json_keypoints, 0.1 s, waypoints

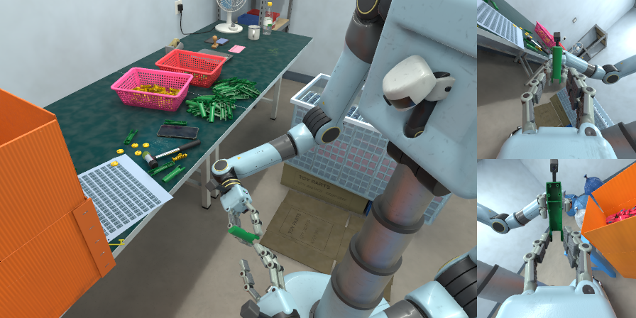R 369 -62 129, 1 100 -2, 74 -2 -67, 26. L 396 8 158, 1 -100 0, -75 -1 67, 40. Camera 576 346 744, -28 -72 -64, -94 33 5
{"right": {"points": [368.4, -182.5, 131.4, 352.2, -62.0, 144.4, 386.4, -63.0, 113.1]}, "left": {"points": [395.2, 127.7, 158.0, 373.9, 7.5, 178.0, 418.6, 8.0, 138.0]}}

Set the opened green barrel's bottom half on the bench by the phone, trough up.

{"right": {"points": [347.9, -317.4, 158.7, 335.0, -200.0, 129.2, 364.9, -210.3, 103.4]}, "left": {"points": [396.2, 147.9, 157.6, 373.9, 27.8, 177.5, 418.8, 27.9, 137.6]}}
